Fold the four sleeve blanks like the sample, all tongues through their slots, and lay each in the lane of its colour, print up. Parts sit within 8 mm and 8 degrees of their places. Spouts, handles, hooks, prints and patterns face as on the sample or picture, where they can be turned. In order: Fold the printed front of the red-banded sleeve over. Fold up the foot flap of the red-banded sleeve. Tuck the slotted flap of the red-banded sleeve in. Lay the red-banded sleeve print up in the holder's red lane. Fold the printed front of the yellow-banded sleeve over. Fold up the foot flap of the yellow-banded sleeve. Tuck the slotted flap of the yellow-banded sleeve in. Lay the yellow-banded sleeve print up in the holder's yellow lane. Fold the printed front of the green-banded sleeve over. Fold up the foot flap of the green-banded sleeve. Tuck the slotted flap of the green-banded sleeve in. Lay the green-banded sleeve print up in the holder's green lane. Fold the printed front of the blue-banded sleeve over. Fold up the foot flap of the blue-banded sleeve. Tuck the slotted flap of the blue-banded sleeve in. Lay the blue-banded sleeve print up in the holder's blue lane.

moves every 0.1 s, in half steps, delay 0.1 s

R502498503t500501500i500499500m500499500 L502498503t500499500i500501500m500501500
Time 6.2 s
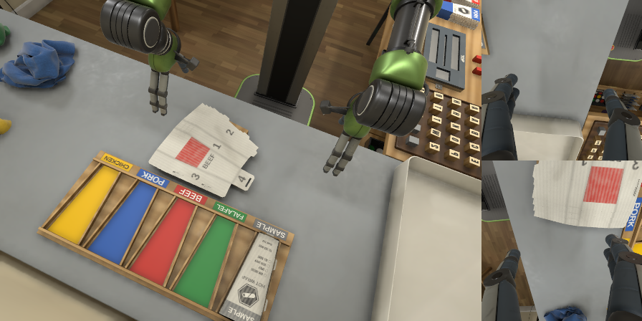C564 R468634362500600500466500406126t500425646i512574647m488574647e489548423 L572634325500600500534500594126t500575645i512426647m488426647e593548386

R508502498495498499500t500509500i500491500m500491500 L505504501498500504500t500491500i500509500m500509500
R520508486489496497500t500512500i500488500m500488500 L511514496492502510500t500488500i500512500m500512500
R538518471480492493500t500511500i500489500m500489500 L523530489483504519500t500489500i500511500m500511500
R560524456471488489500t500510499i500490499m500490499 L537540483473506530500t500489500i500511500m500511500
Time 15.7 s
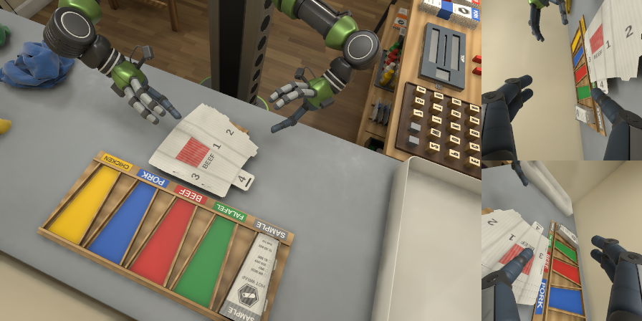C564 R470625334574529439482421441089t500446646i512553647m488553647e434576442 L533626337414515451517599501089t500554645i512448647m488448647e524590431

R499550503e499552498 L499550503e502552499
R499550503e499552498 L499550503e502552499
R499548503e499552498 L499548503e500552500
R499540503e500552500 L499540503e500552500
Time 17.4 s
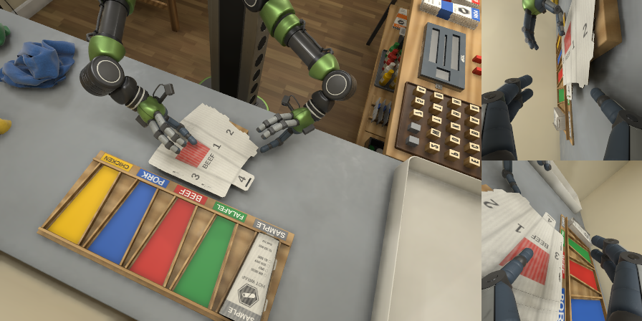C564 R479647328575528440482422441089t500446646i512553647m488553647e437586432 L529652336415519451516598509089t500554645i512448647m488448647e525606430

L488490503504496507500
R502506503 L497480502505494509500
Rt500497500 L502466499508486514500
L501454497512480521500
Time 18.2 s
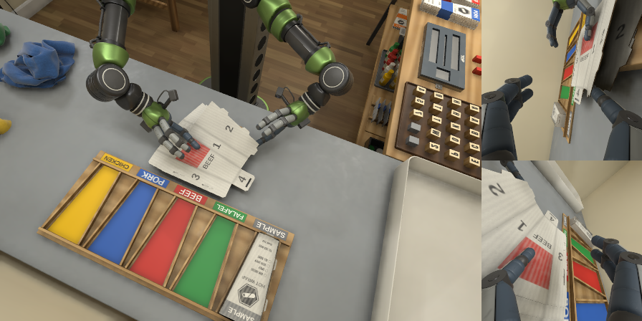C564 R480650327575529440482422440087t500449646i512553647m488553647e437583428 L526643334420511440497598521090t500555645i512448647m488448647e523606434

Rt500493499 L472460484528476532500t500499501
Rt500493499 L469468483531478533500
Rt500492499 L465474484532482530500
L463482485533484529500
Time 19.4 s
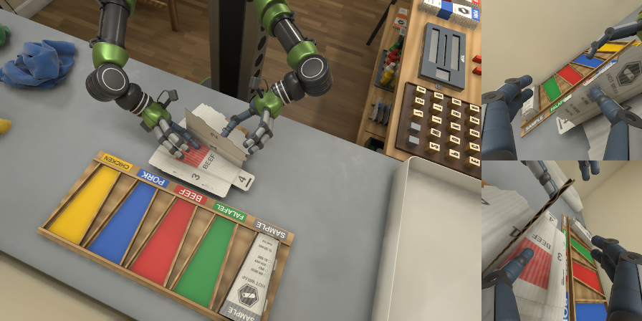C564 R480649327575528440482422441089t500447646i512553647m488553647e437583428 L510634325439521424443555561089t500554646i512448647m488448647e524605438

L465514484543482514500
L467518483542482512500
L472522479543480510500
L480528477542478508500
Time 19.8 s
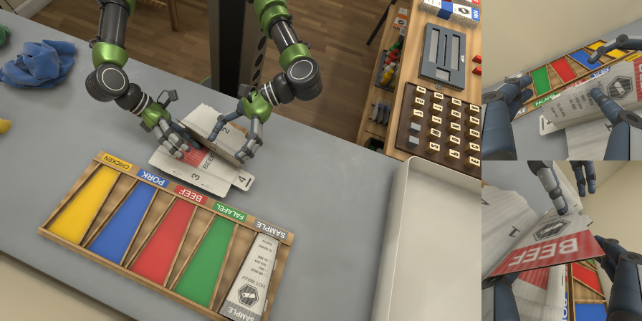C564 R480649327575528440482421441089t500446645i512553647m488553647e437582428 L504637322445536425432534566089t500553645i512448647m488448647e526606436

L490532478542476508500t500501500
L498538480541474506500
L508538486541474506500
L515538489539476507500
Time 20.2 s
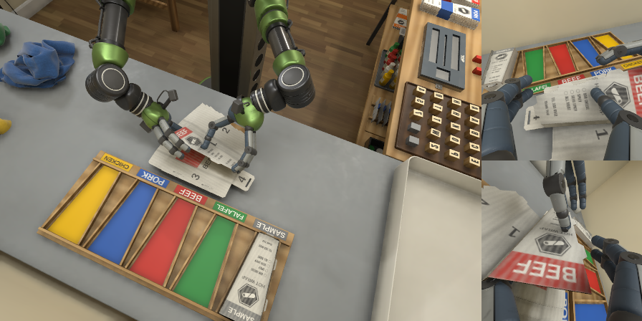C564 R480649327575528440482422441090t500446645i512553647m488553647e437582428 L501643318452552429423514562090t500554645i512448647m488448647e527606432

L518534494536478507500t500500501
L518528499531480505500
L512516500520486502500t500499501
hold
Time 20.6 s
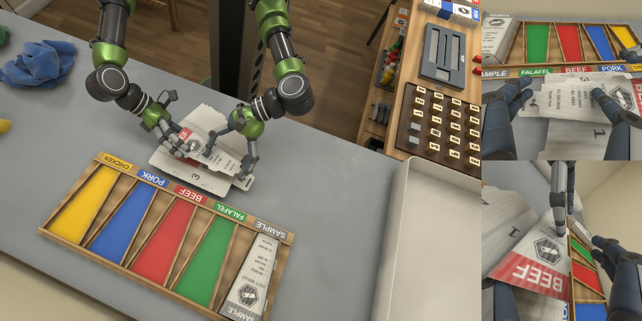C564 R480649327575528440482422441090t500446645i512553647m488553647e437583428 L504649316459565436415497552091t500556645i512448647m488448647e528606428

Lt500498500
Rt500490499
Lt500498500
Ri500491500m500491500
Ri500481500m500481500
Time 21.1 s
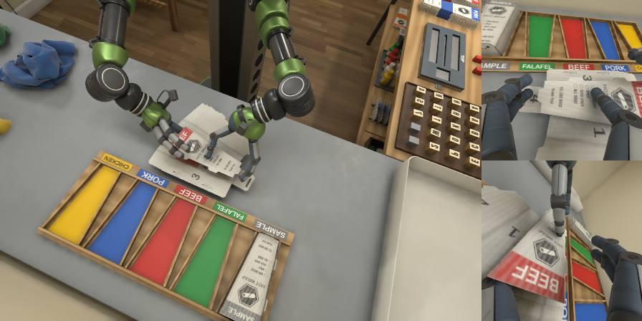C564 R480649327575528440482422441090t500446646i512553647m488553647e437583428 L505650316461567437413495549090t500554646i512448647m488448647e528606428

Ri500483501m500483501
Ri500481498m500481498
Ri500483498m500483498
Ri500483497m500483497
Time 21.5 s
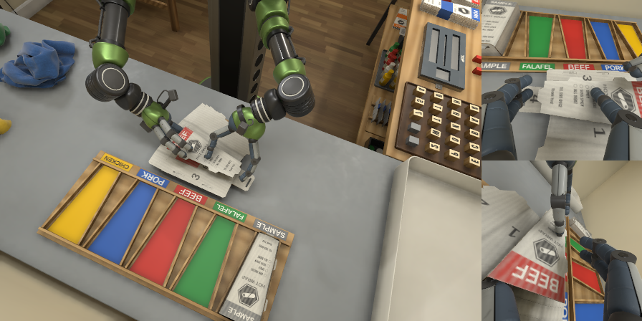C564 R480649327575528440482422441069t500446646i512533647m488533647e437583428 L505650316461567437413495549089t500554646i512448647m488448647e528606428

Ri500486498m500486498
Ri500487498m500487498
Ri500488498m500488498
Ri500488498m500488498 L501500502
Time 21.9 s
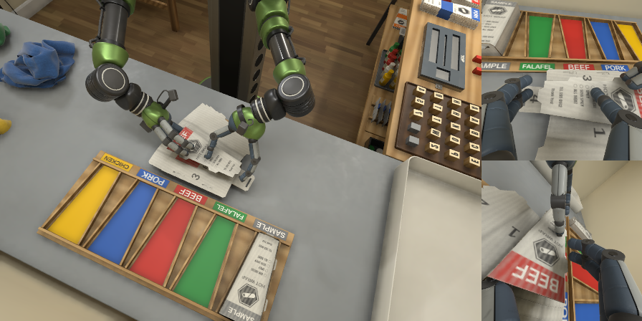C564 R480649327575528440482422441052t500446646i512516644m488516644e437583428 L505650316461567437413495549089t500554646i512448647m488448647e528606428

Ri500488497m500488497
Ri500489497m500489497
hold
hold
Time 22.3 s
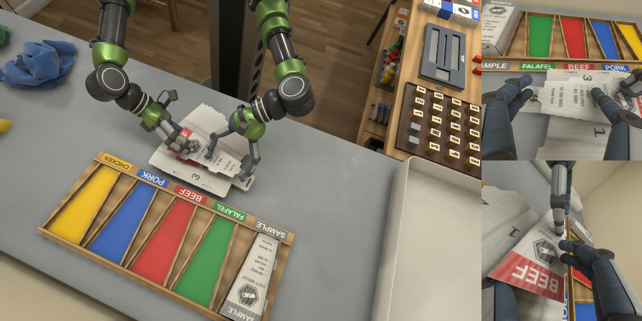C564 R480649327575528440482422441039t500446646i512503641m488503641e437583428 L505651316461567437413495549089t500554646i512448647m488448647e528606428

L510498501510494501500
L518498499519486505500
Ri500499500m500499500 L527496498529480506500
L531496498535476508500
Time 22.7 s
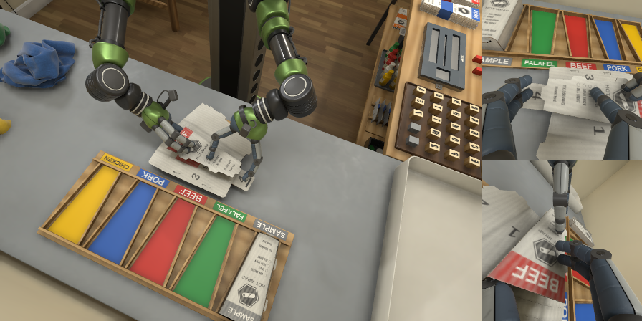C564 R480649327575528440482422441037t500446646i512500640m488500640e437583428 L507651316462571440411490545089t500554646i512448647m488448647e528606427

Rm500498500 L534494499537474508500t500501500
Rm500497499 L534496499537474508500
L536500498537474508500
L537502497536474509500
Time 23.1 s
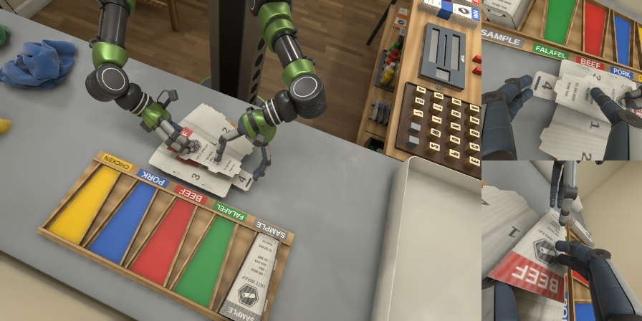C564 R480649327575528440482422441036t500446646i512499640m488499641e437583428 L513650316466581452406478527089t500554646i512448647m488448647e529606423

Rm500498498 L540502497537474508500
L540502497536474507500
L540502497536474507500
L538504498536472507500
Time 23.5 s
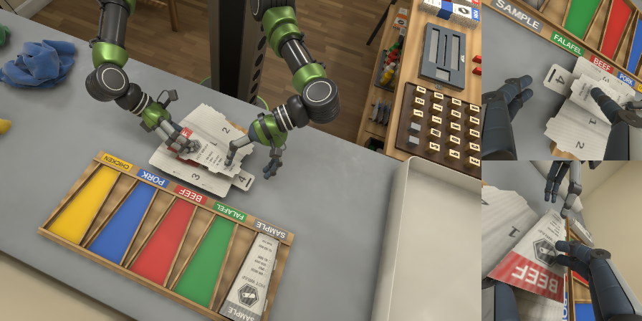C564 R480649327575528440482422441035t500446646i512499640m488498639e437583428 L520651316469588465405469507089t500554646i512448647m488448647e531606418

L538502498536472507500
L536502498538474506500
L535504496538474506500
L534508494538474506500
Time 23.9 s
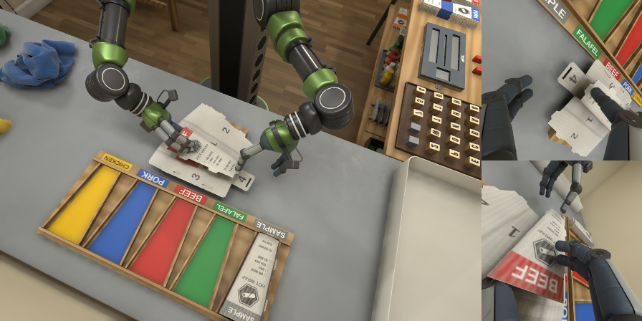C564 R480649327575528440482422441035t500446646i512499640m488498639e437583428 L526652316469593481407466485089t500554646i512448647m488448647e533605412

L532512495537474504500
L529512494537474504500
L527514495537474504500
L526514494538474506500
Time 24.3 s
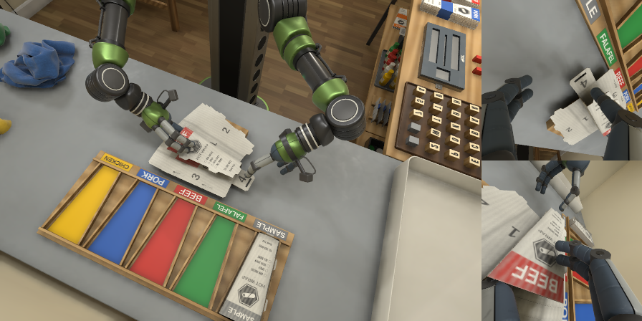C564 R480649327575528440482422441035t500446646i512499640m488498639e437583428 L531654315468595497412469463089t500554646i512448647m488448647e536604405

L526512494538476506500
L524512493538476506500
L519514496537476504500
L513516499537476504500
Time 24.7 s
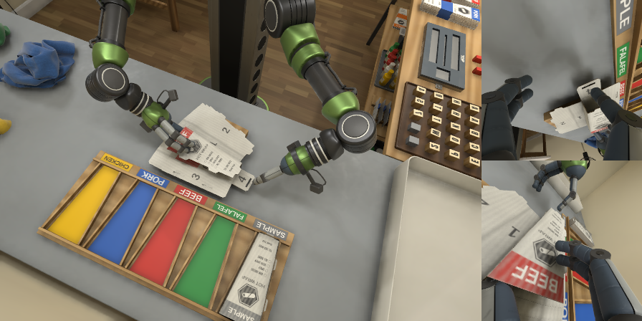C564 R480649327575528440482422441035t500446646i512499640m488498639e437583428 L536657314463592514420477444089t500554646i512448647m488448647e539601398

L503518505540476505500
L496520509540476505500
L490522511538476506500
L487522510538476506500
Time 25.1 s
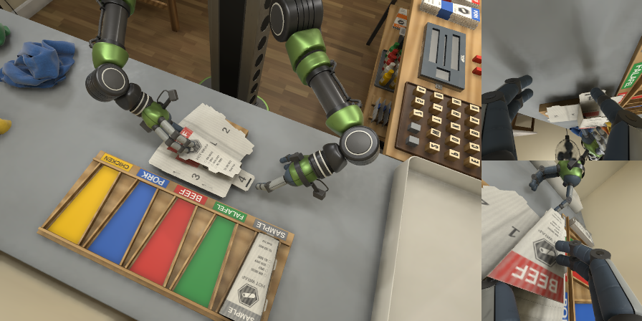C564 R480649327575528440482422441035t500446646i512499640m488498639e437583428 L536660315458586529430489429089t500554646i512448647m488448647e542599391

L489520509535478505500
L491518508533480504500
L492512507523486503500
L494508506515492503500
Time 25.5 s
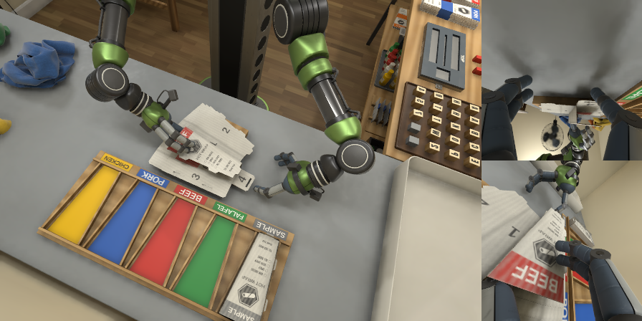C564 R480649327575528440482422441035t500446646i512499640m488498639e437583428 L534664316450577540440503420089t500554646i512448647m488448647e543596386

hold
hold
hold
hold
R499506505502500499500 L494498506506496503500
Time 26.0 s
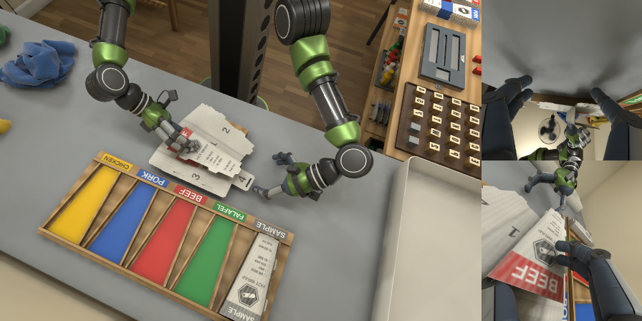C564 R480649327575528440482422441035t500446646i512499640m488498639e437583428 L534664317449575543442506419089t500554646i512448647m488448647e544595384

R498508504503500498500 L489496509513492506500
R498508504504500495500 L484496512517490509500
R498508504506502494500 L482496513516490511500
L484496512513492511500
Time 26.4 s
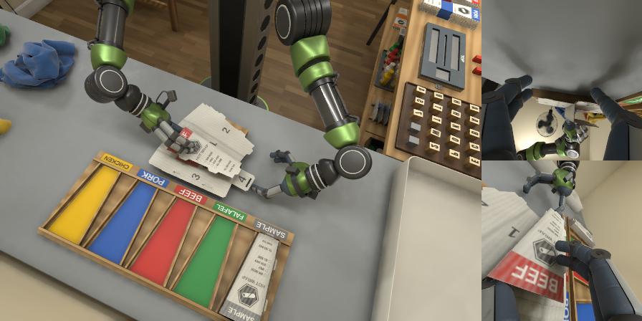C564 R480649327575528440480423439035t500446646i512499640m488498639e437581426 L532664318444570545445510417089t500554646i512448647m488448647e544595384

L487496510511492507500
L494490506510494508500
L498482504511494510500
L496468505513494514500
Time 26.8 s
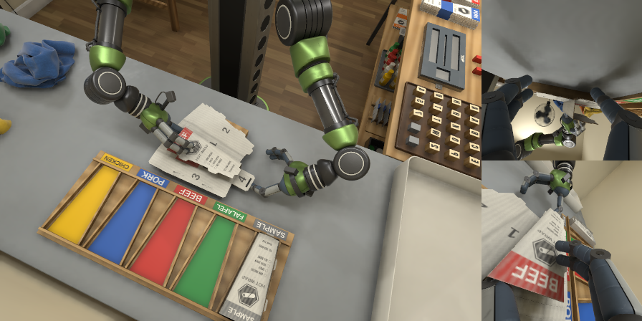C564 R480650326575527440478425438035t500446646i512499640m488498639e437579425 L530663319439563548448513416089t500554646i512448647m488448647e544595383

L489460509514494515500
L477460516512498516500
L467464519509500516500
L464476521507502512500
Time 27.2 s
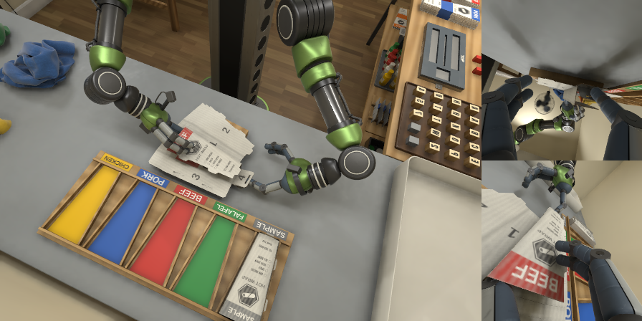C564 R480650326575528440478425438035t500446646i512499640m488498639e437579425 L527657320432554550449514415090t500554646i512448647m488448647e545595383

L467486519505502509500
L473494518504502507500
L478496513
L486498508501502502500
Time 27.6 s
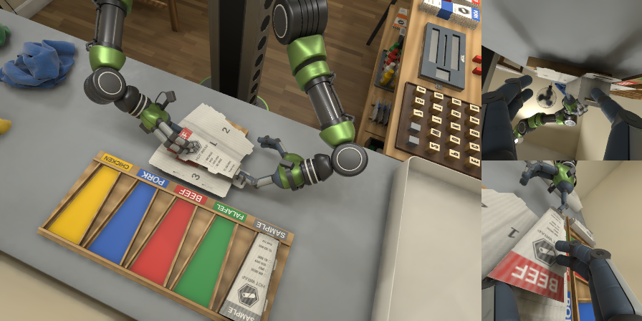C564 R480650327575528440478425438035t500446646i512499640m488498639e437579425 L522654323430549552448514416090t500555646i512448647m488448647e543596386

L491498505t500498500
Rm500503502 L502500496500502500500
Rm500504504 L510500485499498498500
Rm500505504 L507502461499496494500t500498500
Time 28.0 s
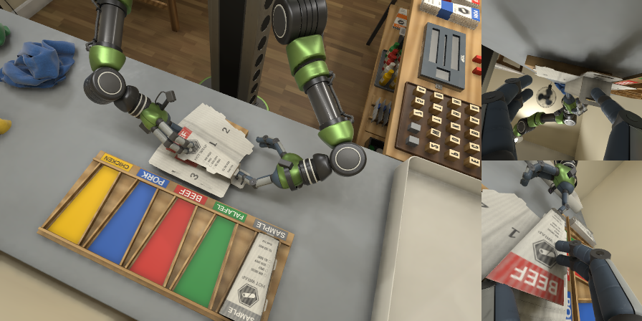C564 R480650327576527441478425438036t500446646i512499640m488498640e436580425 L522654323430548552448515416090t500554645i512448647m488448647e543597386

Rm500501501 L496506442499492491500t500499500
Rm500499499 L477514430500490488500t500501500
Rm500498498 L464522435500490488500t500501500
L461532458501490490500
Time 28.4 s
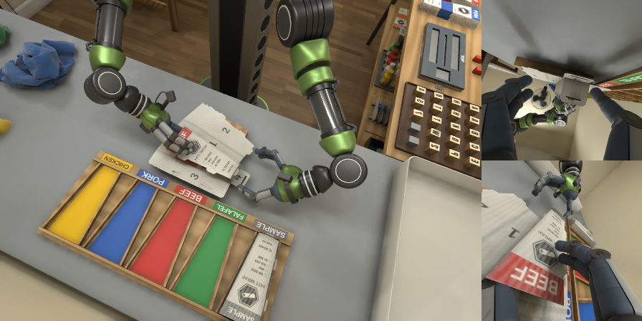C564 R480650327576527440478425438037t500446646i512499640m488501642e437579425 L520656313430552549453517414089t500554645i512448647m488448647e544592379

Rm500499499 L467540487504492491500
L474532506506496494500
L478518513506500499500
L479504512505504501500
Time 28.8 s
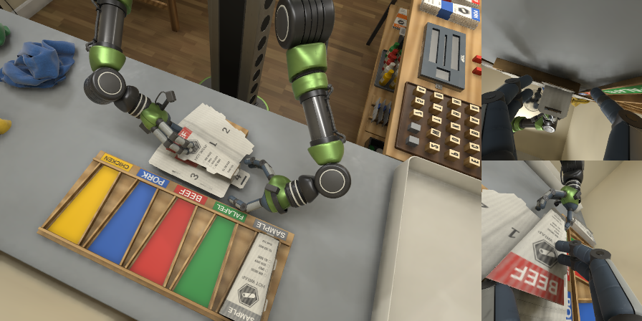C564 R480650327576527440478425438036t500446646i512499640m488500641e437580425 L515662310430554548457522413089t500554645i512448647m488448647e542590374

L483498510504504502500
L491490505504506502500
L497480502503508501500
L499466503503516501500
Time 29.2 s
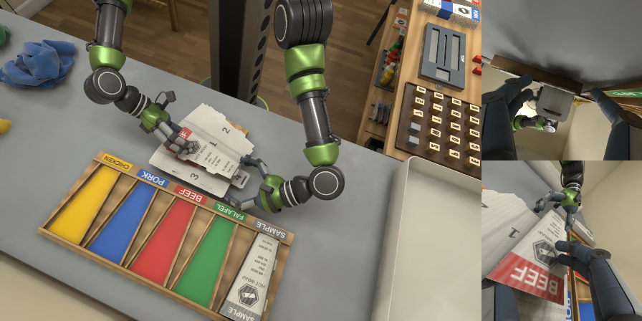C564 R480650327576527440478425438036t500446646i512499640m488500641e437580425 L512662311431551551454524414089t500554645i512448647m488448647e541589373

L493458509501524497500
L475462521493530492500
L457472534484530489500
L446484543470522485500
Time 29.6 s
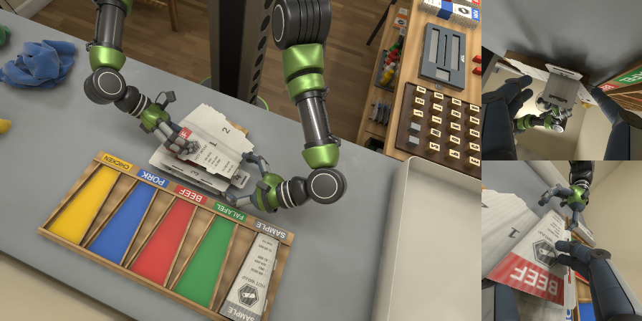C564 R480650327576527441478425438036t500446646i512499640m488500641e437580425 L512657312438553558445524420090t500555645i512448647m488448647e540588371

L446490546461512486500t500499500
L450496545456500484500
L453498542457494486500
L457500537460488487500t500498501
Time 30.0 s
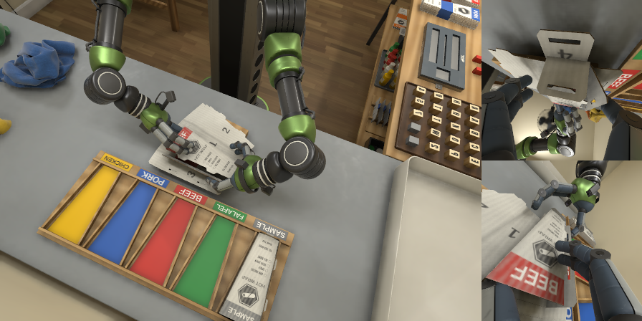C564 R480650327576527440478425438036t500446646i512499640m488500641e437580425 L502655319450571549440512421090t500555645i512448647m488448647e533599388

L461500532465488488500
L474500522476492491500
L486498513486496496500t500498500
hold
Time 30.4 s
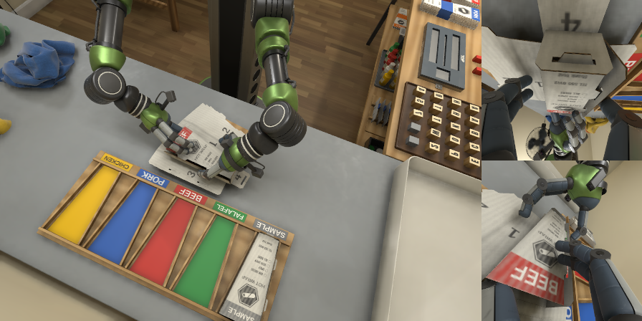C564 R480650327575527440478425438036t500446646i512499640m488500641e437579425 L496656324453583531446501416089t500554646i512448647m488448647e529604407

hold
hold
L498496501t500500499i500503500m500503500
L498494501t500501500i500511500m500511500
hold
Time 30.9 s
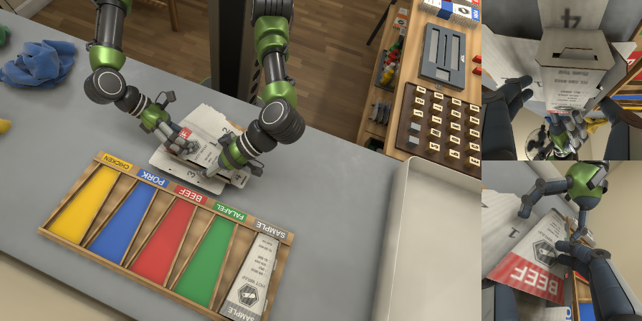C564 R480650327576527440478425438036t500446646i512499640m488500641e437579425 L496656324453583530446500416088t500554645i512449647m488449647e529605408

L498492501i500511499m500511499
L497492502i500511499m500511499
L496492500t500494501i500501500m500501500
Lt500486500i500504500m500504500
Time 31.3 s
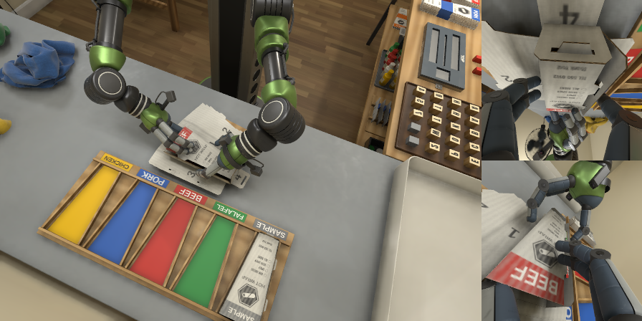C564 R480650327576527440478425438036t500446646i512499640m488500641e437579425 L495655324453583530446500416076t500555646i512462646m488462646e529605408

Lt500479499i500507499m500507499
R501502506 Lt500480499i500510499m500510499
R499498505 Lt500477496i500515497m500515497
Lt500479496i500517497m500518497
